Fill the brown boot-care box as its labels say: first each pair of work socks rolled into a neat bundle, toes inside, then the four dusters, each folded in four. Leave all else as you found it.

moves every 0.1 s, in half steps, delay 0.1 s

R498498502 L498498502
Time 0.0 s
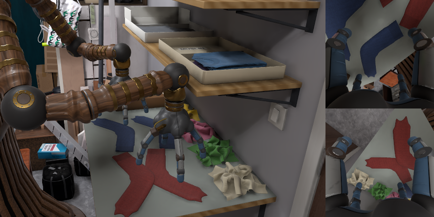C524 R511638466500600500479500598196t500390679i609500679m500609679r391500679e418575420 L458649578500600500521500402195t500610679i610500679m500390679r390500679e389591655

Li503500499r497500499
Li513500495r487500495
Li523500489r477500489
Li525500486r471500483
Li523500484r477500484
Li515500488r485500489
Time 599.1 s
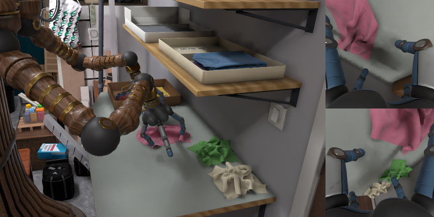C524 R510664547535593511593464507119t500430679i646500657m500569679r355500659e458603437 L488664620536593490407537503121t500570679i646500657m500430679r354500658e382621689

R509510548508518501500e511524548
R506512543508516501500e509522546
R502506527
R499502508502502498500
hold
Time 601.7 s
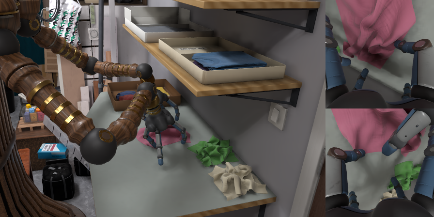C524 R512676554535593512592469475118t500432678i646500657m500569679r355500659e454617446 L507675606536593490407536503119t500568679i646500657m500430679r354500658e400623677

R491504482 L492500515
R491504480t500496500 L492500515t500503501
R489504480 L492500515t500504501
R489504480t500495500 L492500515
R491504482 L492500515
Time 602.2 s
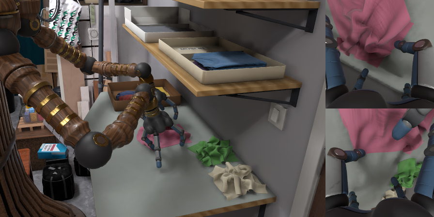C524 R510676549535593513592469475118t500432679i646500657m500569679r355500659e451618442 L505675610536593490407536503118t500568679i646500657m500430679r354500658e397623679

R491504482t500495501e496494487 L492500515t500504500e495494509
R490504484t500495501 L492500513t500504500
R492504487 L494500511t500504500
R495504491t500495501 Lt500504500
hold
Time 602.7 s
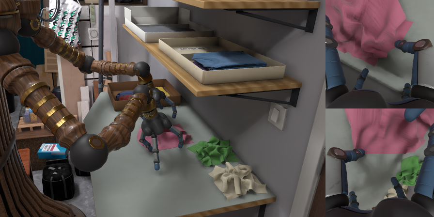C524 R508676545535593513592469474119t500431679i646500657m500569679r355500659e449617438 L503675613536593490407536503120t500570679i646500657m500430679r354500658e394623681

Rt500495501
R498504498498498498500
L496500499
Rt500495500 L492490497
L489480494
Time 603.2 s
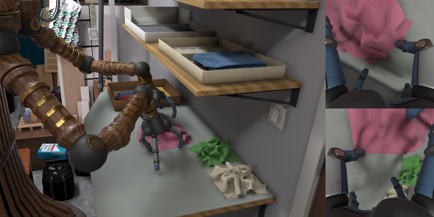C524 R508676545534593513592470475119t500431679i646500657m500569679r355500659e449617438 L503675613536593490407536503121t500571679i646500657m500430679r354500658e394623681

Rt500494500 L481482491t500499500
L472492486t500497500
L468496483
L468496483
L472504486
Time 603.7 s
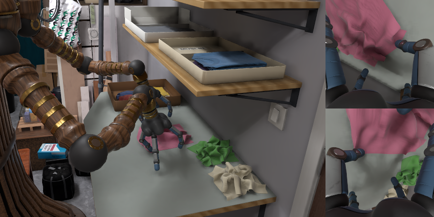C524 R508676545535593513592469475120t500430679i646500657m500569679r355500659e449617438 L497672610536593490407537503121t500570679i646500657m500430679r354500658e391624682

L476512486e494506499
L485514492
L494512497
L498508500
R494504497t500495501 L498502502
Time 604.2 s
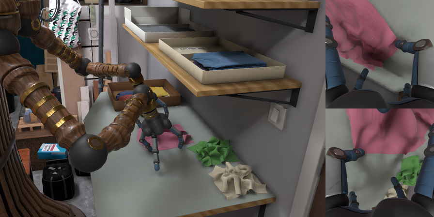C524 R508676545535593513592469475120t500430679i646500657m500569679r355500659e449618438 L493675608536593490407537503120t500569679i646500657m500430679r354500658e389626681

R482504495 L490502511
R470504496498498500500 L480502523502500502500
R462504494498498502500 L472500524
R460504494 L469500520
R458504496496500501500t500494500e494502497 L466500513500500502500t500502500
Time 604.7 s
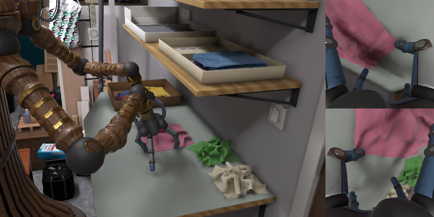C524 R502676543533593512592470475119t500431679i646500657m500569679r355500659e447619436 L488676612535593491407535504119t500568679i646500657m500430679r354500658e385626683

R456506495e494502497 L463502507501500504500t500503500
R452506497498498502500e491506495 L460502500
R450506495497498504500 L454502497501500504500
R448504494497500504500 L448502496501500504500
R446504496 L446502494501500504500e476500509
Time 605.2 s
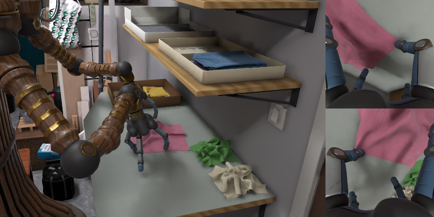C524 R490677542531595511593473476119t500431679i646500657m500569679r355500659e444620434 L477676613532594491406533504119t500569678i646500657m500430679r354500658e377627686

R446504496498500502500 L446502494501500504500t500503501
R448506494497498504500 L448502494501500504500t500503501
R448506494497498504500e494504497 L450502495501500506500
R450506495497500504500e496504499 L450502495501500506500t500504501
R452506495495500503500e494506501 L455504493501500504500
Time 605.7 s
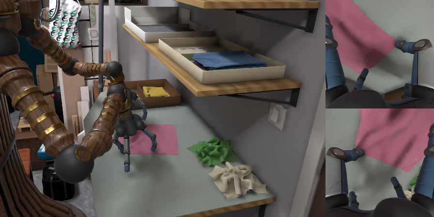C524 R477677541527596510594476476120t500430679i646500657m500569679r355500659e440623432 L463677612528596492404528504120t500569679i646500657m500430679r354500658e369628688

R454504495497500504500e492506501 L458502494501500504500
R456504495497500504500 L458504494501500504500t500504500
R460506494 L462504494501500504500
R462504494498498502500 L464502495
R466504495t500495501 L469502493499500504500t500504500
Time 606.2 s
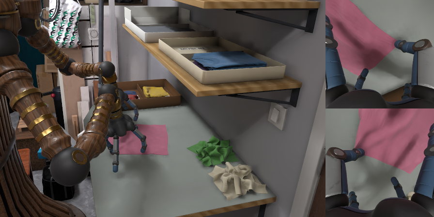C524 R466678540524597509595479476120t500430679i646500657m500569679r355500659e437625431 L451677611525597494403525504120t500569679i646500657m500430679r354500658e364629689

R478504497498500502500 L481502495
R490504499
L498500500
R496504499498498498500t500496500
hold
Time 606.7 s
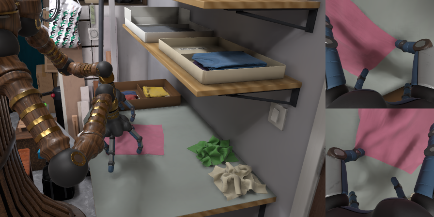C524 R462678539522597508595481476120t500430679i646500657m500569679r355500659e436626431 L448678610523597494403523504121t500571679i646500657m500430679r354500658e362629689

R496502499t500500501m500497500 L498498500t500499500m500503500
R498494500t500507500m500492500 L498488500t500492500m500508500
R498484500498500500500t500511500m500488500 L500478498502500500500t500488500m500512500
R498480500t500512499m500488500 L500476498502502502500t500488500m500512500
R500482500500498502500t500512500m500488500 L502482498503502505500t500488500m500512500
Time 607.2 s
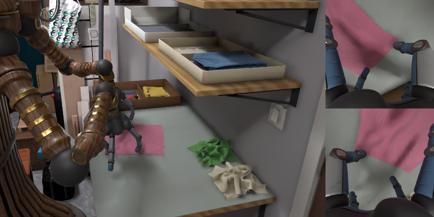C524 R462676539522597507595480476104t500438679i646500657m500561679r355500659e436626432 L448675610522597494403523505104t500562679i646500657m500438679r354500658e363628689

R502486502497498504500t500512500m500488500 L508488499505504509500t500488500m500512500
R503492505497500508500t500512500m500488500e522492515 L516492500504506511500t500487500m500512500
R509494509497500510500t500512500m500488500e530484517 L524494500504508511500t500487500m500512500
R512494512497498510500t500512500m500488500e535478519 L528496500504508511500t500488500m500512500e559478497
R512496514497498510500t500504499i499500501m500494499r500500499e539474522 L528498500505508509500t500496498i499500501m500506498r501500501e562462507
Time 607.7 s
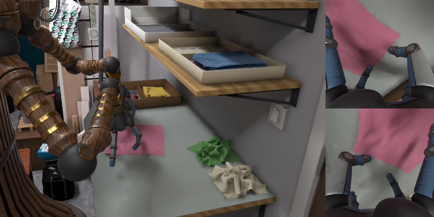C524 R464673541516599505596486478068t500456679i646500657m500544679r355500659e441623435 L452672610513599497402513511068t500543679i646500657m500455679r354500658e374626688

R512498514496498512500t500513495i495500504m500481493r502500502e537476522 L528500500505508509500t500487495i496500504m500520493r505500505e563452513
R512498512497500510500t500503500i500501500m500497500r499500499e527484522 L528502500503506509500t500498500i499500500m500503500r499500500e554462506
R512502512497500510500t500509497i498500502m500488495r498500498e519492521 L528504500501506508500t500492498i499500501m500511497r502500501
R510504512499500510500t500496503i503500498m500506504r496500496e519490519 L526504500501506506500t500505503i503500497m500494504r498500498
R508506511499500508500t500497502r496500496e524482516 L526506502501504504500t500503501m500496502r498500498
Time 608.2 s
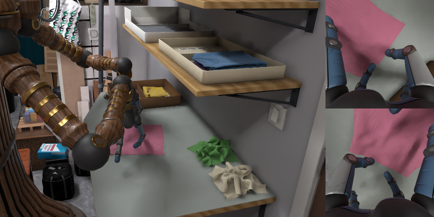C524 R467673544505600501598495479043t500467676i644500659m500530675r358500661e450618441 L461673610504600499402504518044t500533677i642500661m500469676r357500661e389617689

R510508512499500506500e526478516 L526508500501504504500t500504502r497500497
R511506510499500506500m500503501r497500497e522478513 L522508499501504504500i504500496r495500496
R505504505499500504500 L512504500499502504500r495500496
R500500500
Rr497500497 Lr497500497
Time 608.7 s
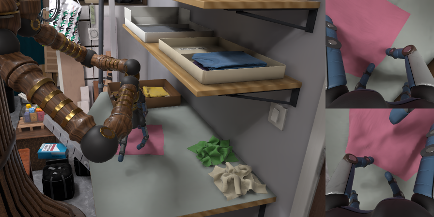C524 R470675547500600500598500479054t500463679i646500657m500536679r359500662e455613444 L466675611499600500402499521053t500537679i643500660m500464679r357500660e396615687

Rr497500497 L496498499500500498500
R498500500r497500497 L498500500
R500508502r497500497 L500508500
R501516504r497500497 L500516502
R499520504 L498520502
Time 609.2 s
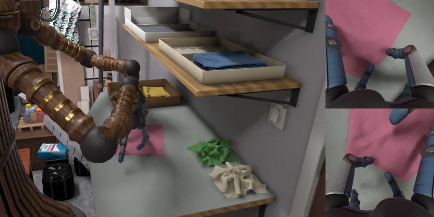C524 R470677547500600500598500479054t500463679i646500657m500536679r362500664e455614444 L466676611500600500402500521053t500537679i643500660m500464679r354500657e395615687

R498520502 L498522502
R498520500 L498522502
R498518500r494500495 L498518502
R498510500 L498508500
hold
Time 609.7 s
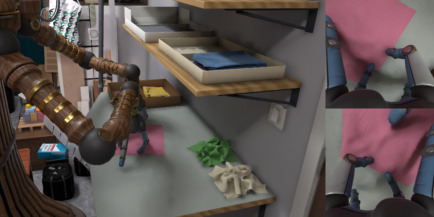C524 R470681548500600500598500479054t500463679i646500657m500536679r362500665e454616445 L466682612500600500402500521053t500537679i643500660m500464678r354500657e394618686

Rr495500496
Rr495500496
Rr495500496 Lt500489501m500507501
Rm500501501r496500496 Lt500488501
Rr497500497 Lt500487500m500510499
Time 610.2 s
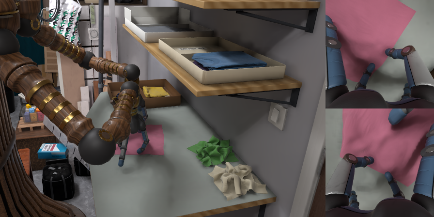C524 R470681548500600500598500479054t500463679i646500657m500536678r357500660e454616445 L466681611500600500402500521047t500533680i643500660m500466679r354500657e393618686

Lt500487499m500512496
Lt500487498m500513495
Lt500487498m500512496
Lt500487497m500511496
Lt500486496m500511496
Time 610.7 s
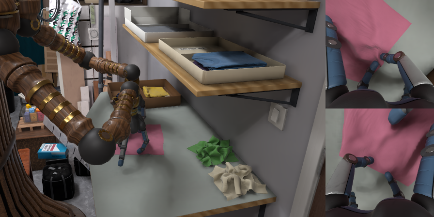C524 R470681548500600500598500479054t500463679i646500657m500536679r354500658e454616445 L466682612500600500402500521011t500513678i643500660m500483675r354500657e394618686

Lt500481490m500511495
Rt500501500m500502501 Lt500481487m500511495
Lt500483487m500512494
Lt500485488
hold
Rt500511501m500493501
Rt500512500
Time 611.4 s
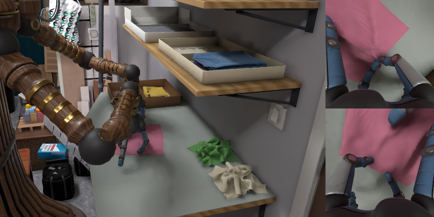C524 R470681548500600500598500479053t500463679i646500657m500536679r354500658e454616445 L466682611500600500402500521000t500505676i643500660m500486674r354500657e393618686

Rt500513500m500490499
Rt500516497m500488497
Rt500517495m500487496
Rt500518494m500488496
Rt500519491m500488495
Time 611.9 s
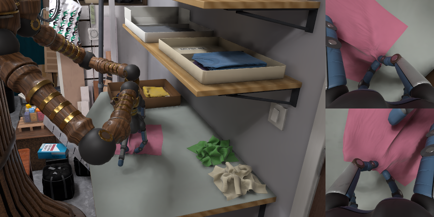C524 R470682548500600500598500479020t500485677i646500657m500524677r354500658e454616445 L466682612500600500402500521000t500505676i643500660m500487674r354500657e393618686

Rt500518490m500488495
Rt500515491m500489495
hold
hold
Rm500488494
hold
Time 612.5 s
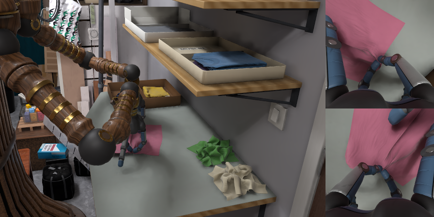C524 R470682548500600500598500479000t500498673i646500657m500518676r354500658e454617445 L466682611500600500402500521000t500505676i643500660m500487674r354500657e393618686

R498496498 L498498500
R496480497 L498482500
R494464499e514482502 L496466497
R490456499 L494458497
R488452498500502500500 L494454499500502500500e515476508
R480448497500504500500e516476500 L488450498500504500500e519456519
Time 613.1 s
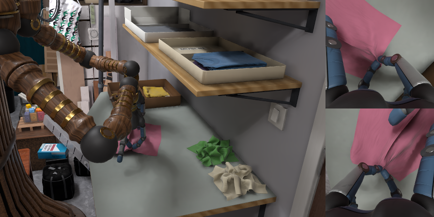C524 R469676548500600500598500479000t500498673i646500657m500518676r354500658e455614445 L466676611500600500402500521000t500505676i643500660m500487674r354500657e394616687

R472446498500504500500e531452499 L484448498500504500500e522444526
R466446497500506500500e535442499 L480446497500506500500e517454521
R464446497500506502500e534436501 L478446497500506500500e517450519
R462448498500506502500e526452504 L476446496500506502500e517438523
R462452498500506502500e523454506 L476450496500506502500e513448518
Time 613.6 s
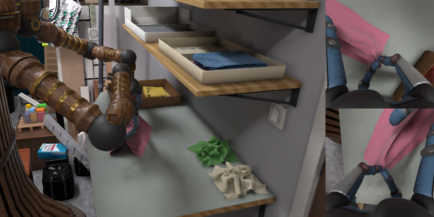C524 R461661547501600500597500474000t500498673i646500657m500518676r354500658e463601444 L462661611501600500403501525000t500505676i643500660m500487674r354500657e398603693

R462458498500506502500e526448504 L474456496500506500500e506466513
R462462496500506500500e518462505 L474460496500506500500e506458513
R464468497500504500500e509480505 L476464496500506502500e510444516
R468474495500504502500e511474506 L476468496500506502500e508458511
R480484497e510478503 L484482496e503484505
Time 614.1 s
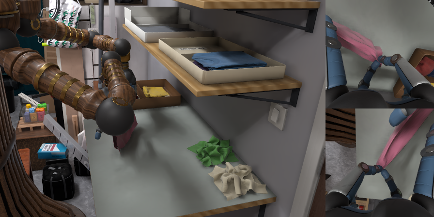C524 R451649547501600500595499469000t500498673i646500657m500518676r354500658e468591445 L455649610500600500405500531000t500505676i643500660m500487674r354500657e401588698

hold
R498500500500500500500
R498500498
L498498500
hold
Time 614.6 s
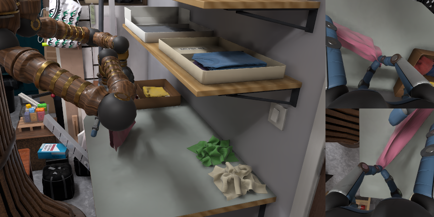C524 R449648546500600500595500468000t500498673i646500657m500518676r354500658e469588445 L453647610500600500405500532000t500505676i643500660m500487674r354500657e401586699

hold
hold
hold
hold
hold
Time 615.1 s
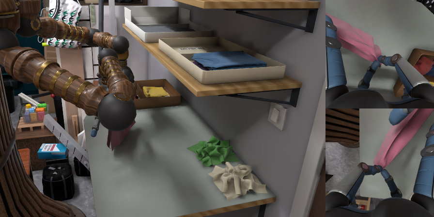C524 R449648546500600500595500468000t500498673i646500657m500518676r354500658e469588445 L453647610500600500405500532000t500505676i643500660m500487674r354500657e401586699

hold
hold
hold
hold
hold
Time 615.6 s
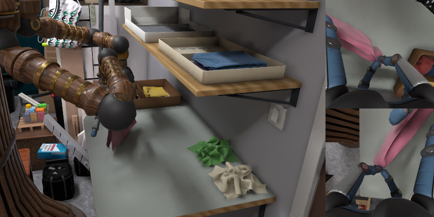C524 R449648546500600500595500468000t500498673i646500657m500518676r354500658e469588445 L453647610500600500405500532000t500505676i643500660m500487674r354500657e401586699

hold
hold
hold
hold
hold
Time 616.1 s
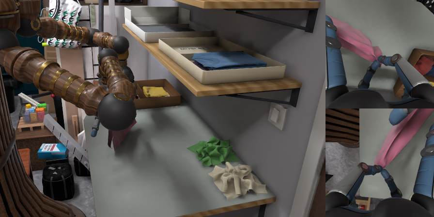C524 R449648546500600500595500468000t500498673i646500657m500518676r354500658e469588445 L453647610500600500405500532000t500505676i643500660m500487674r354500657e401586699

hold
hold
hold
hold
hold
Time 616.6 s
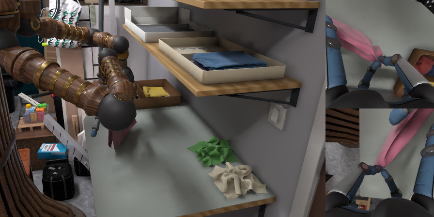C524 R449648546500600500595500468000t500498673i646500657m500518676r354500658e469588445 L453647610500600500405500532000t500505676i643500660m500487674r354500657e401586699

hold
hold
hold
hold
hold
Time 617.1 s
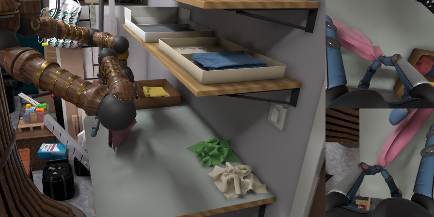C524 R449648546500600500595500468000t500498673i646500657m500518676r354500658e469588445 L453647610500600500405500532000t500505676i643500660m500487674r354500657e401586699

hold
hold
hold
hold
hold
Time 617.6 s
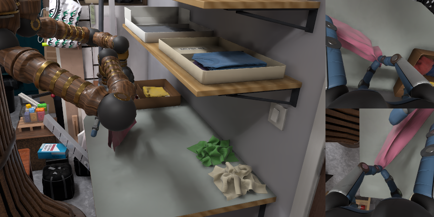C524 R449648546500600500595500468000t500498673i646500657m500518676r354500658e469588445 L453647610500600500405500532000t500505676i643500660m500487674r354500657e401586699

hold
hold
hold
hold
R510508500500500498500 L510508498501500496500
R523518497499500494500 L523518497499500494500
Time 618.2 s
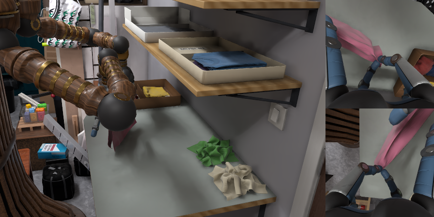C524 R449648546500600500595500468000t500498673i646500657m500518676r354500658e469588445 L453647610500600500405500532000t500505676i643500660m500487674r354500657e401586699

R529524496499500494500 L527524496499500494500
R529524496499500494500 L529524496501500494500
R529526496501500494500 L531526497501502494500
R531528497501502494500 L531528497499502494500
R533532497500502498500e495504491 L533530497
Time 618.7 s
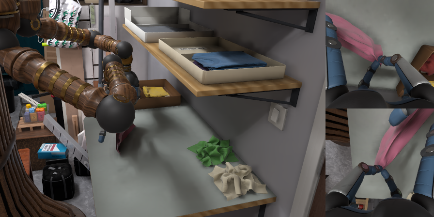C524 R457654546505600499595495468000t500498673i646500657m500518676r354500658e468589444 L462654609505600500406505533000t500505676i643500660m500487674r354500657e402589697

R533534497 L535532497500500500500
R535536495500500502500 L539536498502500502500
R537538497502502502500 L539538496500502502500
R537538497 L539536496500502502500e523508479
R537536495502502502500 L539534498e525504480
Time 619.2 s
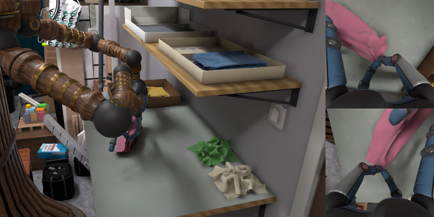C524 R467664545504600499594496466000t500498673i646500657m500518676r354500658e466592442 L472664608504600499406504534000t500505676i643500660m500487674r354500657e407594692

R537532495 L539532496500500500500
R537530495500500502500 L537532495500500502500
R537528495500500502500e501502504 L537528497502500502500
R537526497502500502500 L537526497502500502500
R535522497502500502500 L535522497
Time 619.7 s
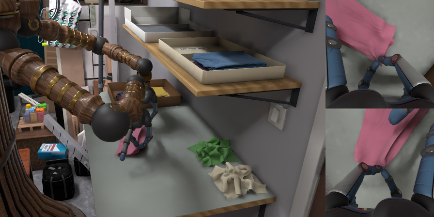C524 R478674544501600499594498466000t500498673i646500657m500518676r354500658e465594442 L484674608501600500406501534000t500505676i643500660m500487674r354500657e414596686

R531520497 L533518497500500500500
R531516499 L531516497
R529512498 L527514498
R516506498 L516506500
L504500501
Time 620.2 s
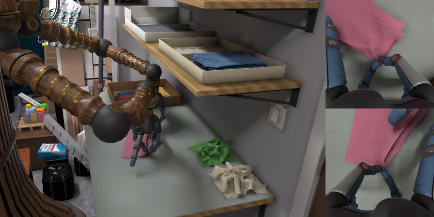C524 R488680544500600500594500466000t500498673i646500657m500518676r354500658e465596443 L493680607499600500406499534000t500505676i643500660m500487674r354500657e419597680

L498498500
hold
hold
R502496500t500483505m500504504 L500496498t500514503m500492506
R502492498t500466506m500512504 L502492498t500527503m500484506
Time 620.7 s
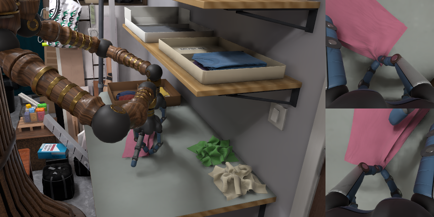C524 R488680544500600500594500466000t500498673i646500657m500518676r354500658e465596443 L494680607500600500406500534000t500505676i643500660m500487674r354500657e419598680

Rt500457506m500520505 Lt500533502m500475506
R498496500t500474502m500518501 L498496500t500525501m500479502
Rt500493500m500510500 Lt500510501m500489500
Rt500504500 Lt500501501
hold
